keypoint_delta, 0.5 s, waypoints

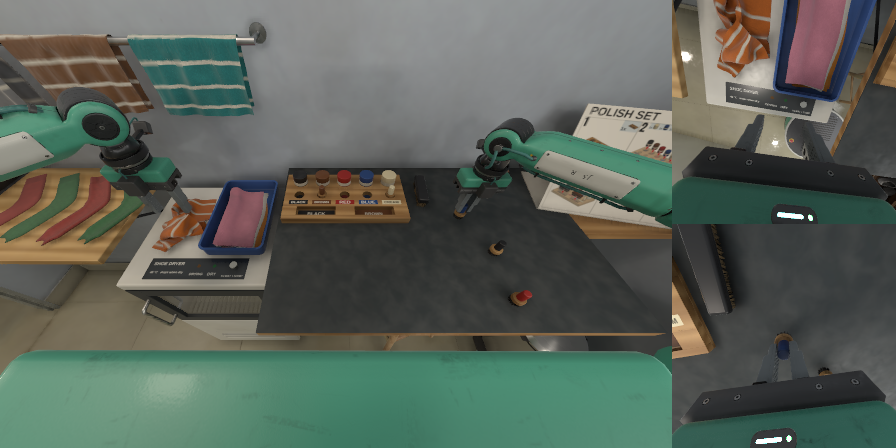R 364 473 430, 0 100 -1, 100 0 0, 16. L -380 384 349, 0 100 0, 100 0 0, 58. Base. Head 0 52. Camera 1393, 0 79 61, 100 0 0

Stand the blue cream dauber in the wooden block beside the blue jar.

R301488537508500499494500499 L499500500501500500501500500 B500500500
